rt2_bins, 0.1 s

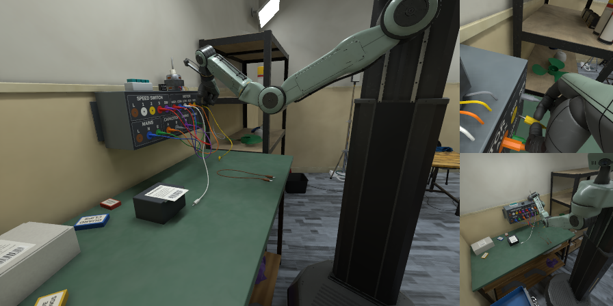R 191 -752 1108, 21 -36 -91, -96 -27 -11, 0, tips 23 42 128, 25 67 131, 8 55 75, -13 52 67. Base. Camera 868 90 1173, -69 -67 -28, -69 73 -3

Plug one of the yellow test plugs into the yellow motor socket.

0 129 127 128 129 125 128 254 128 128 128 128 128 128 128 128 128 128 128 128 128 128 128
